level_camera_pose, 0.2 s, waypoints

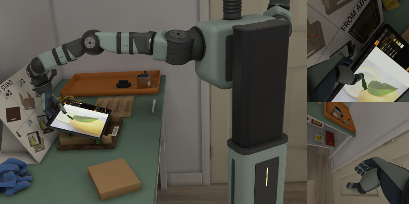R 442 532 1842, 0 100 0, -58 0 82, 38, tips 12 14 104, 17 65 106, 3 64 105, -11 65 102. L -399 578 1397, 78 63 -5, 63 -78 -6, 1, tips 11 -36 103, 18 -50 105, 3 -49 105, -11 -50 102. Base. Camera 688, -2 37 93, 100 6 0
R611633711500600500442500582038t500500500i500500500m500500500r500500500 L400645599578563495563422494001t500500500i500500500m500500500r500500500 B500500500

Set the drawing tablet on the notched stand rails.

Ri500500499 L400647599577564496564423495000t499484492i499508497m502511494r501506498
